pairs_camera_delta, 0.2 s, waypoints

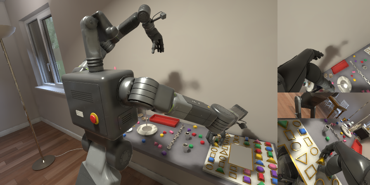R 463 304 842, 9 95 29, -98 3 18, 25, tips 14 26 124, 25 65 126, 6 66 125, -10 42 58, -22 41 52. L 117 -255 864, 9 95 29, -58 29 -76, 96, tips 15 12 123, 21 -106 124, 4 -106 125, -13 -107 122, -28 -104 102. Base. Camera 608, -9 -95 -29

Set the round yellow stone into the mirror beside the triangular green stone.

R: position x=-6 y=-13 z=-1 grip=+17 thumb thumb_x=+1 thumb_y=-7 thumb_z=+0 index index_x=-1 index_y=+10 index_z=+0 middle middle_x=+0 middle_y=+12 middle_z=+0 ring ring_x=+0 ring_y=-1 ring_z=+6 little little_x=+1 little_y=-1 little_z=+4 | L: rotation rx=+0.1 ry=+0.0 rz=+0.0 | base forward=+0 left=+0 turn_left=+0.0
